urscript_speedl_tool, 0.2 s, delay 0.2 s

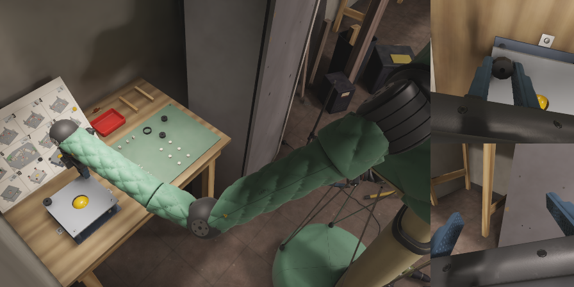R 548 1290 892, -97 14 17, 11 -34 93, 110. L -432 1037 695, 0 100 0, 75 0 -66, 26. Base. Camera 1983, 2 78 63, 100 -3 0

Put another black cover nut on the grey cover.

speedl(in_tool([0.000, 0.000, 0.000, 0.00, 0.00, 0.00]), a=5) # right
rq_move(0) # right
speedl(in_tool([-0.001, -0.002, 0.002, -0.03, -0.01, 1.70]), a=5) # left
rq_move(255) # left
set_base([0.000, 0.000, 0.00])
